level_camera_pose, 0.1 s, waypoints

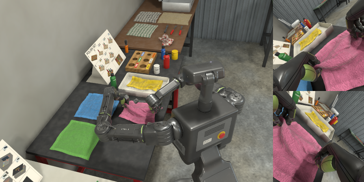R 37 1164 1264, 2 100 3, 16 -3 99, 0, tips 16 46 122, 21 60 126, 4 56 124, -13 52 122, -28 55 110. L -149 1166 1331, 4 100 -2, -46 0 -89, 0, tips 18 -47 121, 23 -62 125, 4 -60 123, -13 -58 122, -28 -60 109. Base. Camera 1206, -4 61 79, 100 6 0
R509791566502600503516497599000t500500500i500500500m500500500r500500500l500500500 L463792583504600498454500411000t500500500i500500500m500500500r500500500l500500500 B500500500

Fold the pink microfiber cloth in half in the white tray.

R510784567502600503516497599000t503526486i499477491m501493496r500498500l500499500 L463784583t502478488i498518493m500503499r500499500l500499500 B501500500
